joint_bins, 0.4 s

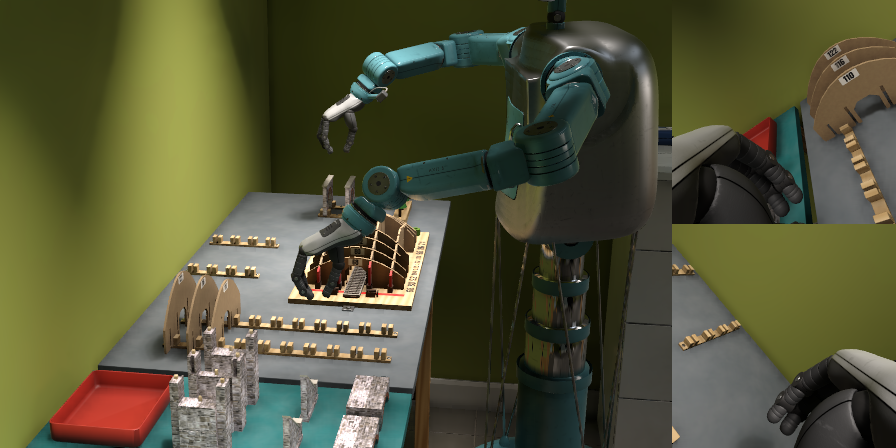R joints 73 73 -77 111 55 -57 46, 500 -359 194, 0 0 -100, 100 1 0, 26, tips 15 27 124, 24 67 126, 7 67 126. L joints 66 71 -78 90 51 -41 47, 542 462 136, 7 1 -100, -98 -19 -7, 16, tips 15 -31 124, 24 -62 125, 6 -62 125. Torso joints 368. Base. Camera 516 2155 817, 0 -95 -31, -100 0 0

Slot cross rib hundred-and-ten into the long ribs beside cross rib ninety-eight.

128 129 128 128 128 129 128 69 128 128 128 128 128 128 128 128 128 128 128 128 130 127 127 129 43 128 128 128 128 128 128 128 128 128 128 145 166 93
